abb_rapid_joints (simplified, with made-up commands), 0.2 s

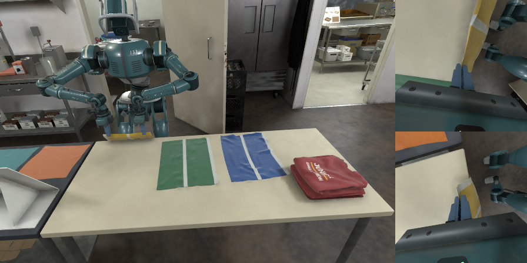R joints 76 34 -98 109 74 -80 -12, 392 -101 864, 0 0 -100, -100 0 0, 3. L joints 73 34 -93 107 73 -83 -15, 401 102 867, 0 0 -100, -100 0 0, 2. Torso joints 423. Base. Camera 1471 401 1524, -85 0 -53, 3 100 -5
T_ROB_R: MoveAbsJ [76.4,33.7,-97.7,109.3,73.8,-79.5,-12.3], v10, fine, tool0;
T_ROB_R: g_MoveTo 2.6;
T_ROB_L: MoveAbsJ [73.0,33.5,-92.7,107.3,72.9,-83.1,-15.0], v10, fine, tool0;
T_ROB_L: g_MoveTo 2.2;
Set_torso [422.8];
Set_base [0.0,0.0,0.0];

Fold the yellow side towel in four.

T_ROB_R: MoveAbsJ [76.3,31.6,-97.4,101.8,74.9,-78.0,-17.7], v200, fine, tool0;
T_ROB_R: g_MoveTo 5.2;
T_ROB_L: MoveAbsJ [72.7,31.3,-92.2,99.6,73.3,-81.7,-20.3], v200, fine, tool0;
T_ROB_L: g_MoveTo 0.0;
Set_base [0.2,0.2,0.0];
